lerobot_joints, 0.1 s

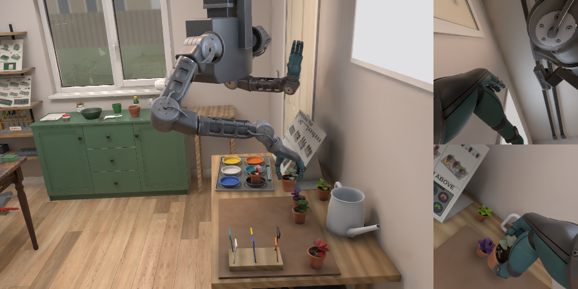R joints 3 57 -36 116 42 -43 5, 416 -222 1083, 1 0 -100, 78 63 0, 50, tips 15 13 124, 21 77 125, 4 79 125, -13 73 121. L joints -48 16 16 138 -2 71 77, 234 227 1481, 34 -84 42, -1 -45 -89, 96, tips 15 12 123, 21 -106 124, 4 -106 125, -13 -107 122. Torso joints 676. Base. Camera 893 -1374 1688, -54 77 -36, 83 56 -4
{"right_j1.pos": 2.8, "right_j2.pos": 57.4, "right_j3.pos": -36.5, "right_j4.pos": 116.2, "right_j5.pos": 42.4, "right_j6.pos": -42.7, "right_j7.pos": 4.9, "right_grip.pos": 53, "right_thumb_x.pos": 14.9, "right_thumb_y.pos": 12.5, "right_thumb_z.pos": 124.4, "right_index_x.pos": 21.5, "right_index_y.pos": 76.6, "right_index_z.pos": 125.2, "right_middle_x.pos": 4.1, "right_middle_y.pos": 79.4, "right_middle_z.pos": 125.2, "right_ring_x.pos": -12.7, "right_ring_y.pos": 73.2, "right_ring_z.pos": 121.3, "left_j1.pos": -48.3, "left_j2.pos": 15.9, "left_j3.pos": 16.1, "left_j4.pos": 138.2, "left_j5.pos": -2.0, "left_j6.pos": 71.4, "left_j7.pos": 77.2, "left_grip.pos": 100, "left_thumb_x.pos": 15.1, "left_thumb_y.pos": 12.0, "left_thumb_z.pos": 123.1, "left_index_x.pos": 21.1, "left_index_y.pos": -105.7, "left_index_z.pos": 124.2, "left_middle_x.pos": 4.0, "left_middle_y.pos": -106.2, "left_middle_z.pos": 125.3, "left_ring_x.pos": -12.5, "left_ring_y.pos": -106.9, "left_ring_z.pos": 121.5, "t1.pos": 676.0, "forward.pos": 0.0, "left.pos": 0.0, "turn_left.pos": 0.0}

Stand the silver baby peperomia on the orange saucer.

{"right_j1.pos": -2.2, "right_j2.pos": 53.7, "right_j3.pos": -37.3, "right_j4.pos": 122.8, "right_j5.pos": 30.7, "right_j6.pos": -46.8, "right_j7.pos": 12.5, "right_grip.pos": 37, "right_thumb_x.pos": 15.2, "right_thumb_y.pos": 26.2, "right_thumb_z.pos": 122.5, "right_index_x.pos": 20.4, "right_index_y.pos": 69.5, "right_index_z.pos": 124.2, "right_middle_x.pos": 3.6, "right_middle_y.pos": 73.7, "right_middle_z.pos": 124.1, "right_ring_x.pos": -12.5, "right_ring_y.pos": 71.9, "right_ring_z.pos": 121.0, "left_j1.pos": -48.4, "left_j2.pos": 15.9, "left_j3.pos": 16.1, "left_j4.pos": 138.2, "left_j5.pos": -1.9, "left_j6.pos": 71.4, "left_j7.pos": 77.3, "left_grip.pos": 100, "left_thumb_x.pos": 15.0, "left_thumb_y.pos": 12.0, "left_thumb_z.pos": 123.1, "left_index_x.pos": 21.1, "left_index_y.pos": -105.7, "left_index_z.pos": 124.2, "left_middle_x.pos": 4.0, "left_middle_y.pos": -106.2, "left_middle_z.pos": 125.3, "left_ring_x.pos": -12.6, "left_ring_y.pos": -106.9, "left_ring_z.pos": 121.5, "t1.pos": 676.0, "forward.pos": 0.1, "left.pos": -0.1, "turn_left.pos": 0.0}
